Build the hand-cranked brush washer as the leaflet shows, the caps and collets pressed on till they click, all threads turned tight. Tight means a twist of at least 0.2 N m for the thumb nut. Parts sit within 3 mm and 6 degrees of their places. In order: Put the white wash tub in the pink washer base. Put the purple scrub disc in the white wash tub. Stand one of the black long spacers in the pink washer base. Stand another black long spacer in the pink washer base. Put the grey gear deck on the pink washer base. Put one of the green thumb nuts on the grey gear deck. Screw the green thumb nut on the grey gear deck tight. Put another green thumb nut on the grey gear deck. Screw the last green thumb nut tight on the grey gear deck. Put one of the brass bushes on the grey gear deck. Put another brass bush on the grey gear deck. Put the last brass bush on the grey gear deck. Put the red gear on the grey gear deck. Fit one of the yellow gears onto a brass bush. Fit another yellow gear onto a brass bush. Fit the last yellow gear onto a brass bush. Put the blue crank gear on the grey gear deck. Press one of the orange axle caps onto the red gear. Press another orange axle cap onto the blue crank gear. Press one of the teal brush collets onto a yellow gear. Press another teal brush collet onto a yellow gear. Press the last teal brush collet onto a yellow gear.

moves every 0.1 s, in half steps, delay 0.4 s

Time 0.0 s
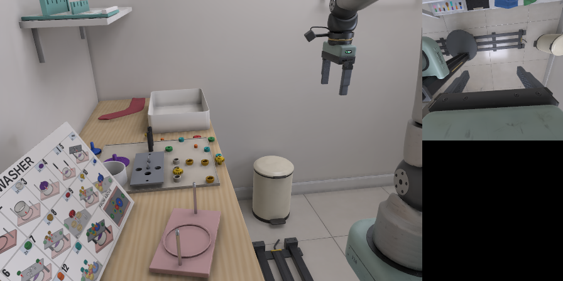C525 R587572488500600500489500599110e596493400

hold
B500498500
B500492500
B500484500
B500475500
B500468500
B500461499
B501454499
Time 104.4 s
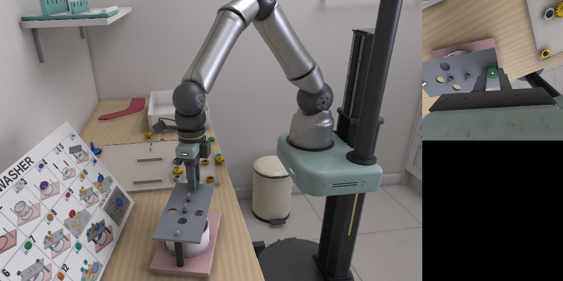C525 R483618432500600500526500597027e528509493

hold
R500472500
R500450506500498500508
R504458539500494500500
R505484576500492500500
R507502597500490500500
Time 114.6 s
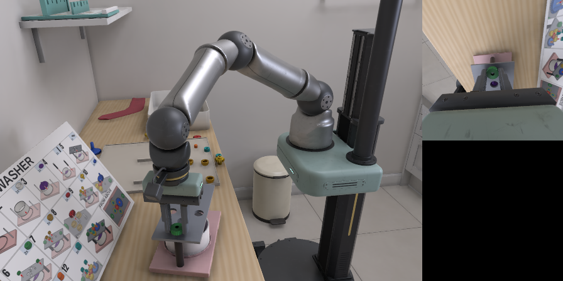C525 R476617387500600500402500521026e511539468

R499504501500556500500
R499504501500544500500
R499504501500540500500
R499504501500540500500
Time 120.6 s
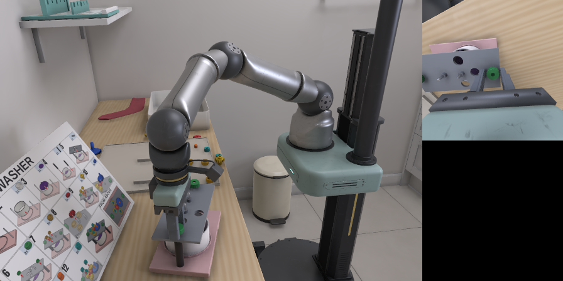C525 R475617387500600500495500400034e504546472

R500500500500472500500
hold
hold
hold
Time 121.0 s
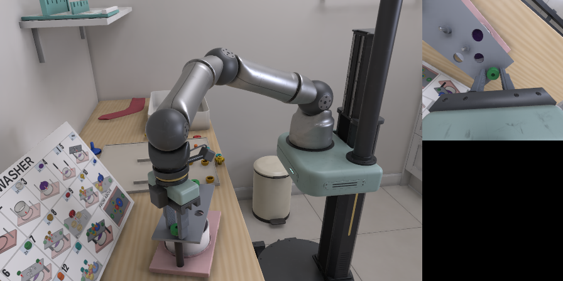C525 R475618387500600500575500433027e501551473

R500500500500550500500
R500500500500600500500
R500500500501614501500e510484495
R500500500501610501500
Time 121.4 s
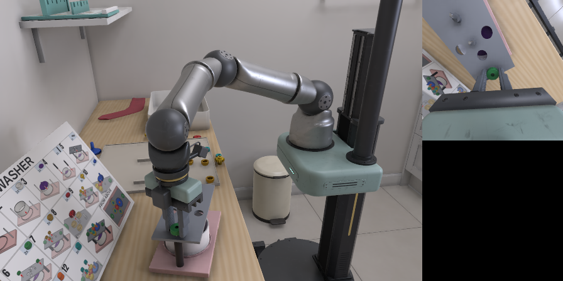C525 R475617387500600500582500443026e501551474

R500500500500584500500
R500500500500554500500
R499500501501542501500
R499500501500538500500
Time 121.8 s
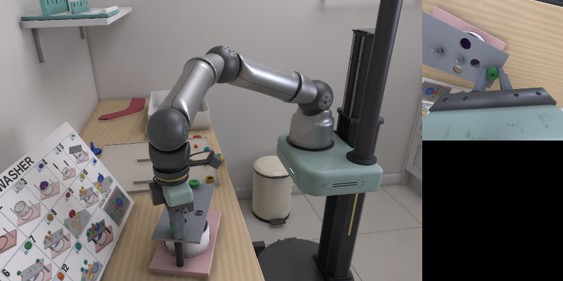C525 R475618387500600500526500403026e502548473

R499500501500538500500
R500500500503544500500
R500500500501570499500e508494494
R499500501500600500500
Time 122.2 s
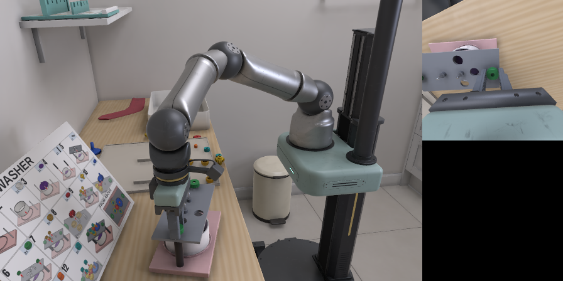C525 R475618387500600500483500402026e504546472

R500500503503614500500
R500500503503616500500e515484490
R500500503501616499500
R500500503501616499500
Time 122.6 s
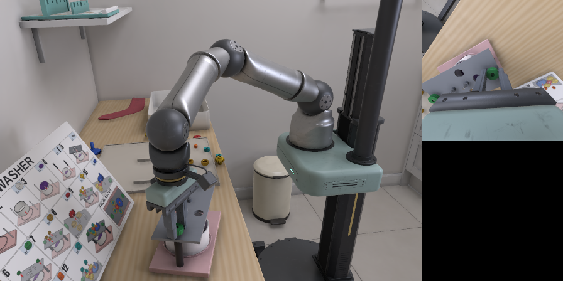C525 R475618387500600499440500420026e506544471

R500500503503616500500
R501500501501618499500e517488488
R501500501501616499500
R501500501501616499500
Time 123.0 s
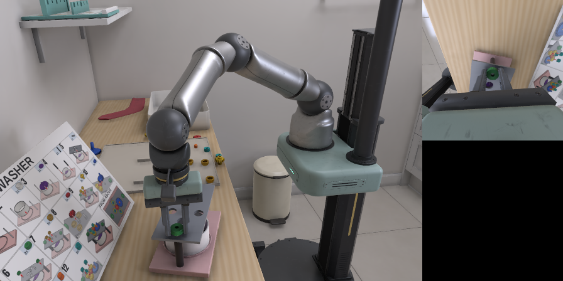C525 R475618387500600499400500497026e509540469

R501500501501616499500
R501500501501616499500
R501500501501616499500e517492488
R501498501500616500500
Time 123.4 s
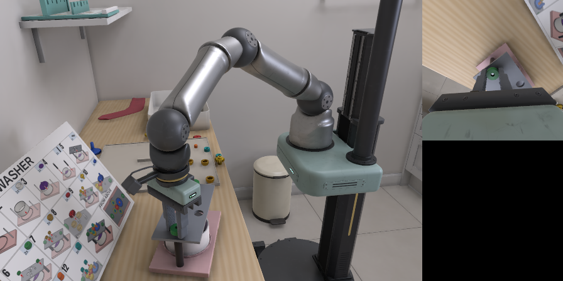C525 R475618387500600500435500576026e513536466

R501498501500616500500
R501498501501616499500
R501498501501616499500
R501498501500618500500
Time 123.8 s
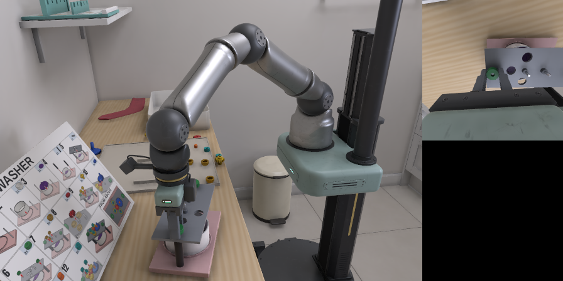C525 R475618387500600500519500598026e518534463

R500498500501616499500e518496487
R500498500501608499500
R500498500500566500500
R500498500500522500500
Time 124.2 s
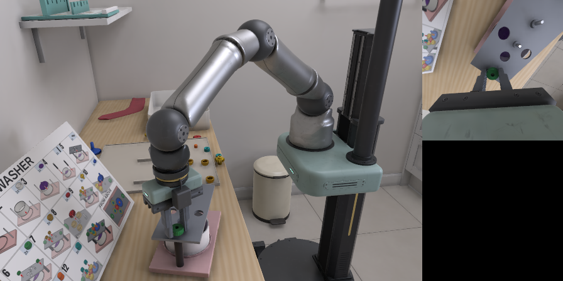C525 R475618387500600500589500546026e523531459

hold
hold
hold
hold
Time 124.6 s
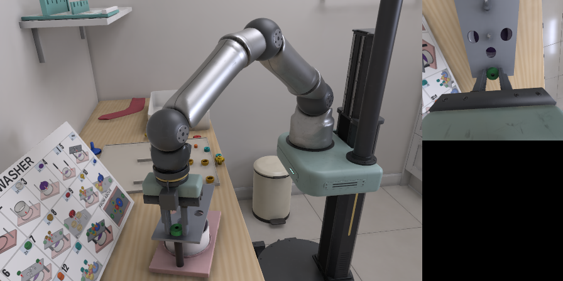C525 R475618387500600500599500485026e527530456

hold
R500496500
hold
hold
R500496500500500500510
R500496500500500500508
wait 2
R500502500500474500500
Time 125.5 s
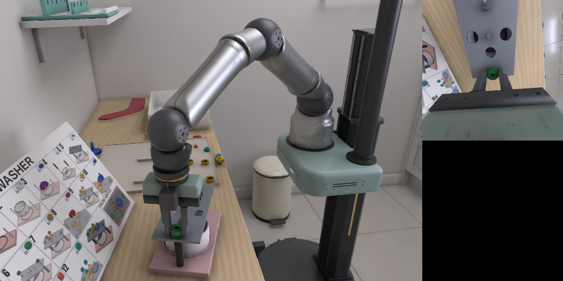C525 R475618387500600500599500485029e527530456

R500500500500426500500
R500500500500394500500
R500500500500386500500
R501502501500384500500e474508519
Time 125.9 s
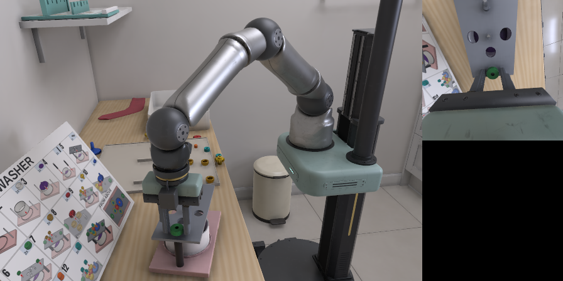C525 R475617387500600500599500487034e527530456

R500502500500384500500
R499500501500384500500
R500500500500384500500
R500500500500384500500
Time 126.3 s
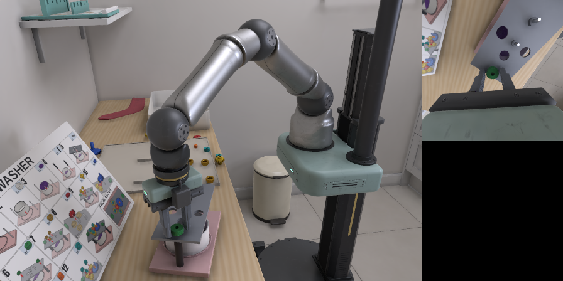C525 R475617387500600500579500562034e524531459

R500500500500384500500e476514516
R500500500500384500500
R500500500500384500500
R501500499500384500500
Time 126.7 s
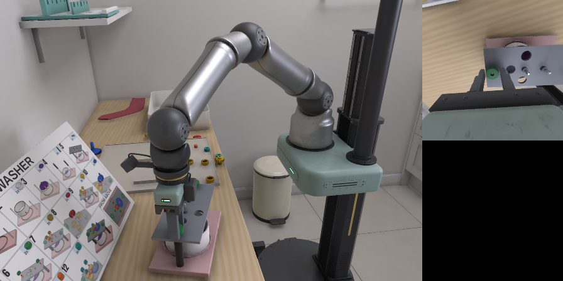C525 R475617387500600500501500600034e518533463

R500500500500384500500e476518514
R500500500500384500500
R500500500500384500500
R501500499500384500500
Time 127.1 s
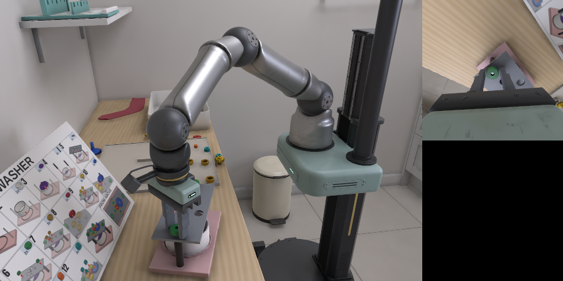C525 R475617387500600500422500563034e514536466

R500502500500384500500
R499500501500384500500e481522512
R499500501500384500500
R500500500500384500500
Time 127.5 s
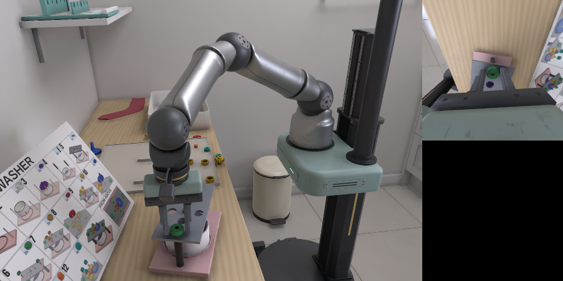C525 R475617387500600500402500478034e509540469

R503500500500384500500
R500500500500384500500e483522509
R500502500500384500500
R500502500499384499500
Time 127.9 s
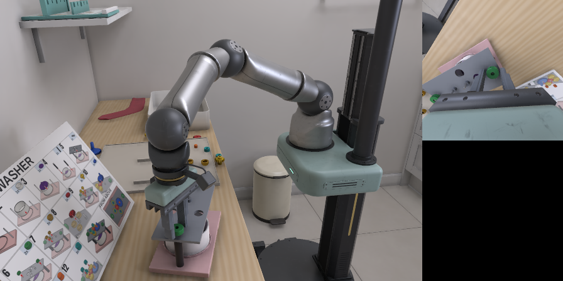C525 R475617387500600500456500410034e506544471

R501500499499384499500
R499498499500410500482
R500500500500458500500
hold
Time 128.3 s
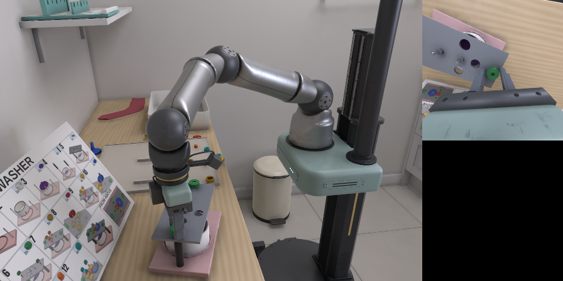C525 R475617387500600500543500410034e502548473

hold
R500500500500500500500
hold
hold
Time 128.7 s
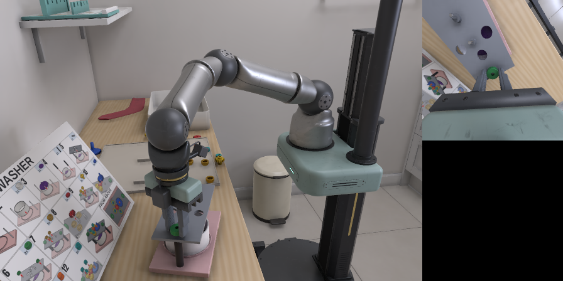C525 R475617387500600500582500443026e501551473

hold
hold
R501502501
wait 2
R501502501500550500500e500500503
R501502501500600500500
R501502501500616500500
R501502501500618500500
R501502501501618499500e511484494
R501502501501618499500
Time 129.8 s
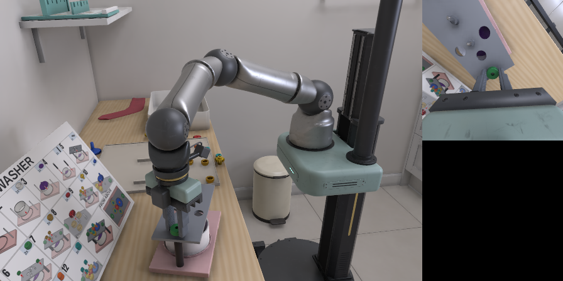C525 R475617387500600500573500431026e501550473

R501502501500618500500
R501502501503616500500
R501502501501616499500e514486491
R501502501501618499500
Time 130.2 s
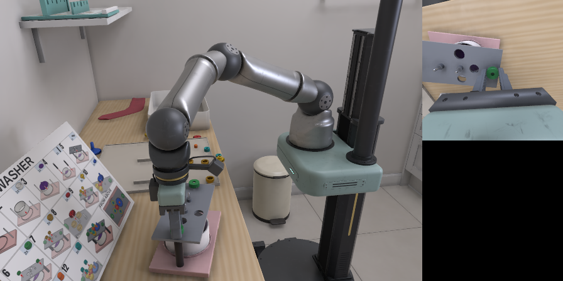C525 R475617387500600500492500400026e504546472

R501502501501618499500
R501502501501616499500
R501502501501616499500e514488488
R501502501501616499500
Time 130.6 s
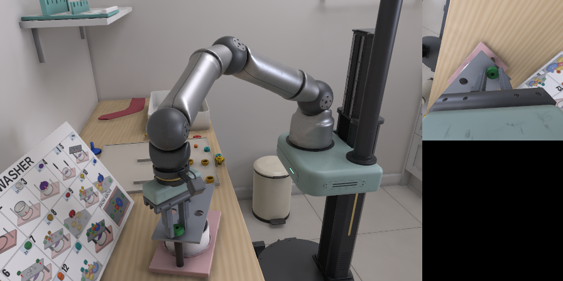C525 R475617387500600499417500444026e507542470

R501502501501616499500
R501502501501618499500
R501502501501616499500
R501502501501616499500e517492488
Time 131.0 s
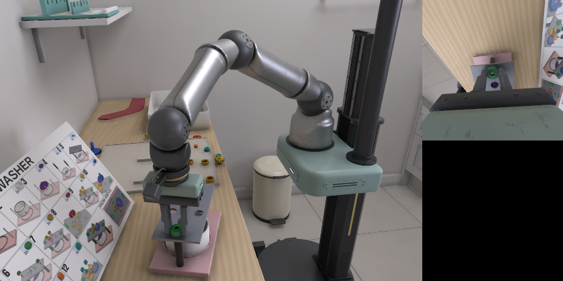C525 R475617387500600500405500530026e511538468

R501502501501618499500
R501502501500616500500
R501502501500616500500
R501502501501616499500
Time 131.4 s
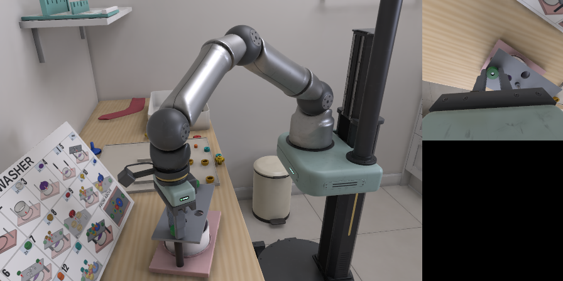C525 R475617387500600500464500593026e516535464

R501502501501616499500
R501502501500616500500e517494488
R501500501500616500500
R500500500501608499500
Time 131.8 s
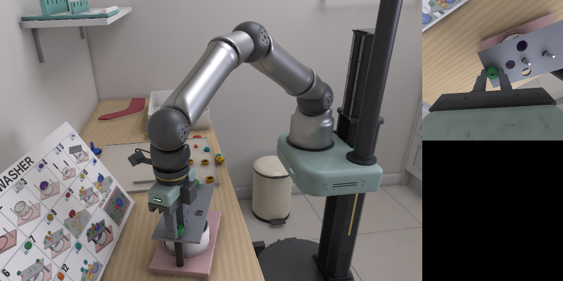C525 R475617387500600500551500586026e521532461

R500500500501566499500
R500500500500524500500
R500500500500504500500
hold
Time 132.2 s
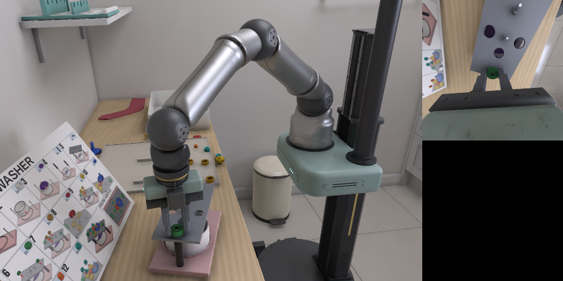C525 R475617387500600500599500514026e525531458

R500500500500498500510
R500500500500500500508
hold
hold
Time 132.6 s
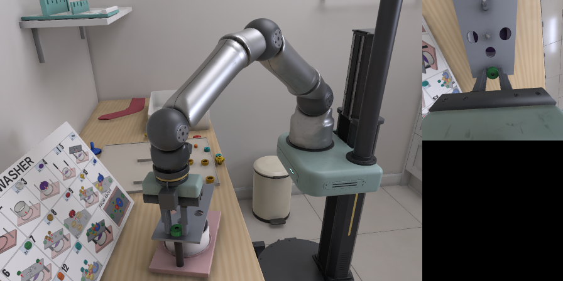C525 R475617387500600500599500484026e527531456

R500500500500490500500
R500500500500450500500
R500500500500406500500
R500500500500388500500
